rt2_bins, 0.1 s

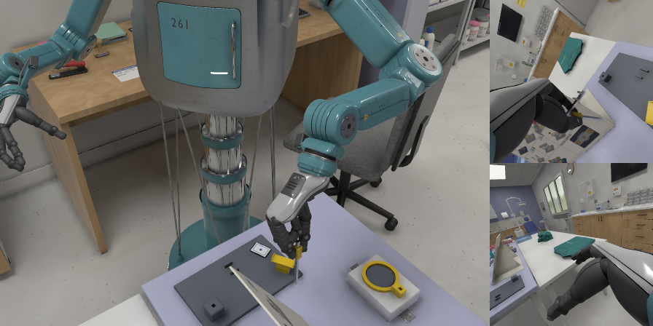R 427 -255 1024, 16 81 -57, 99 -15 6, 96, tips 15 -12 123, 21 106 124, 4 106 125. L 535 315 1001, 19 26 -95, -80 60 0, 2, tips 15 -34 125, 16 -56 126, 6 -45 63. Base. Camera 1041 377 1594, -75 -22 -63, -27 96 -1

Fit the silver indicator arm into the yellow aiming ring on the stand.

0 128 128 128 128 128 128 0 128 128 128 128 128 128 128 128 128 122 144 128 128 128 128 255 128 128 128 128 128 128 128 128 128 128 128 128
